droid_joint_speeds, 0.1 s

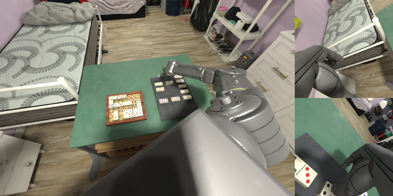R joints 32 61 -55 76 31 -47 56, 522 -494 785, -7 -12 -99, 90 -44 0, 22, tips 13 15 104, 13 63 105, 5 36 63, -8 34 55, -18 33 50. L joints -55 89 75 125 80 -76 36, 434 364 1135, 0 0 -100, -100 0 0, 81, tips 13 10 103, 18 -89 104, 3 -90 105, -11 -90 102, -24 -88 86. Torso joints 760. Base. Head -35 57. Camera 110 -40 1417, 45 -31 -84, -57 -82 0

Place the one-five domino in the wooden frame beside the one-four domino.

[0.10, -0.09, -0.04, -0.87, 0.44, 0.46, -0.77, 0.73, 0.000, 0.000, 0.000, 0.000, 0.000, 0.000, 0.000, 0.000, 0.000, 0.000, 0.000, 0.000, 0.000, 0.000, 0.000, 0.00, 0.00, 0.00, -0.01, 0.00, 0.00, 0.00, 0.00, 0.000, 0.000, 0.000, 0.000, 0.000, 0.000, 0.000, 0.000, 0.000, 0.000, 0.000, 0.000, 0.000, 0.000, 0.000, 0.000, 0.000, 0.000, 0.00, 0.00, 0.00]
